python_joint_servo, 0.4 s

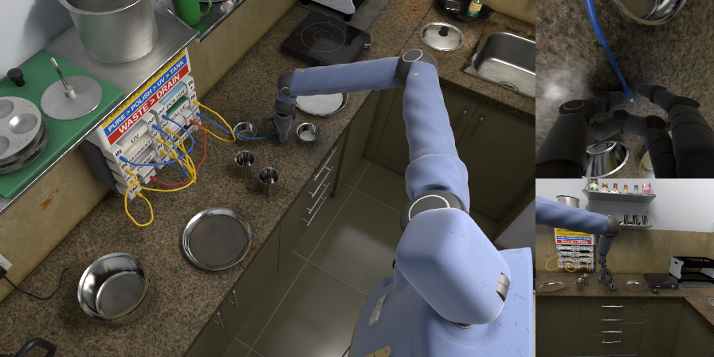R joints 55 81 -81 84 -57 -19 153, 603 -875 24, 13 -27 -95, 45 -84 30, 0, tips 0 -10 170, 15 28 178, -15 -25 119. Torso joints 862. Base. Camera 285 302 1502, 17 -53 -83, -95 -31 0
arm.servo_j([0.968, 1.419, -1.419, 1.469, -0.995, -0.326, 2.662])
arm.gripper.move(0.000)
arm.move_thumb(0.000, -0.010, 0.170)
arm.move_index(0.015, 0.028, 0.178)
arm.move_middle(-0.015, -0.025, 0.119)
torso.move(0.862)
base.move(0.000, 0.000, 0.000)

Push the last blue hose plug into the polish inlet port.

arm.servo_j([0.956, 1.419, -1.422, 1.464, -0.968, -0.316, 2.658])
arm.move_index(0.015, 0.028, 0.179)
arm.move_middle(-0.015, -0.026, 0.119)
